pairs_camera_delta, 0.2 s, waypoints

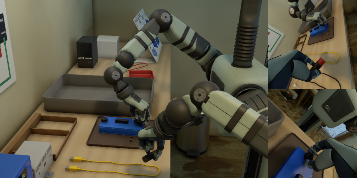R 22 121 1167, -1 91 41, 96 12 -24, 18, tips 13 25 104, 20 57 105, 6 55 105, -8 34 53. L 51 184 871, -1 91 40, 67 30 -67, 5, tips 13 -27 104, 13 -52 105, 5 -38 53, -8 -37 47. Base. Camera 630, 1 -92 -40

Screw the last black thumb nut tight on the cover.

R: position x=+1 y=+0 z=+1 rotation rx=-0.1 ry=+17.9 rz=+7.8 grip=-15 thumb thumb_x=+1 thumb_y=+12 thumb_z=-4 index index_x=-1 index_y=-8 index_z=-2 middle middle_x=+0 middle_y=-6 middle_z=-2 ring ring_x=+0 ring_y=+0 ring_z=-2 | L: position x=+0 y=+0 z=+0 grip=-5 thumb thumb_x=+1 thumb_y=-15 thumb_z=-5 index index_x=+3 index_y=+15 index_z=-6 middle middle_x=+0 middle_y=+0 middle_z=+0 ring ring_x=+0 ring_y=+0 ring_z=+0 | base forward=+0 left=+0 turn_left=+0.0
